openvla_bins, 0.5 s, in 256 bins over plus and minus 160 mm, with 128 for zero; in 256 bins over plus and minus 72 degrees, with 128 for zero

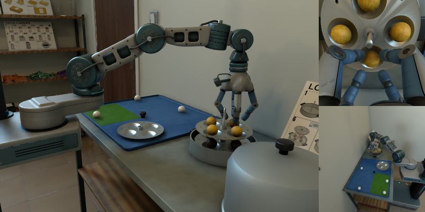R 268 34 920, 2 96 29, 20 -29 94, 43, tips 0 -31 158, 32 0 157, 0 31 158, -31 0 157. Base. Camera 1243, 1 -96 -29

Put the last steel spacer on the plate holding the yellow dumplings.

126 96 203 128 118 123 68 128 128 128 128 128 128 128 128 128 128 128 128 128 128 128
